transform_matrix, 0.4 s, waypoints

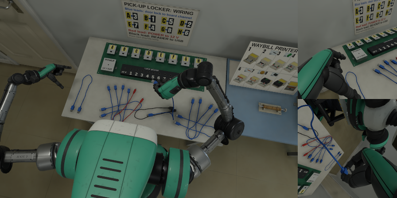R 390 -76 399, 52 63 -58, -85 33 -41, 2, tips 16 36 124, 16 61 127, 6 45 63, -11 43 56, -22 42 51. L 424 431 215, 4 -50 -87, -99 9 -10, 72, tips 15 12 123, 15 -106 124, 6 -44 74, -10 -40 66, -21 -39 60. Base. Camera 98 -89 1061, 31 6 -95, 17 -98 0
right matrix: 0.066 -0.854 0.517 0.390 -0.706 0.326 0.629 -0.076 -0.705 -0.407 -0.581 0.399; gripper: 0.002; thumb: 0.016 0.036 0.124; index: 0.016 0.061 0.127; middle: 0.006 0.045 0.063; ring: -0.011 0.043 0.056; little: -0.022 0.042 0.051
left matrix: -0.127 -0.991 0.042 0.424 -0.862 0.090 -0.498 0.431 0.490 -0.099 -0.866 0.215; gripper: 0.072; thumb: 0.015 0.012 0.123; index: 0.015 -0.106 0.124; middle: 0.006 -0.044 0.074; ring: -0.010 -0.040 0.066; little: -0.021 -0.039 0.060
base: 0.000 0.000 0.000

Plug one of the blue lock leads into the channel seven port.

right matrix: 0.331 -0.730 0.598 0.434 -0.865 0.019 0.501 -0.101 -0.377 -0.683 -0.625 0.346; gripper: 0.000; thumb: 0.019 0.062 0.113; index: 0.021 0.032 0.114; ring: -0.010 0.043 0.056; little: -0.021 0.041 0.051
left index: 0.016 -0.106 0.124
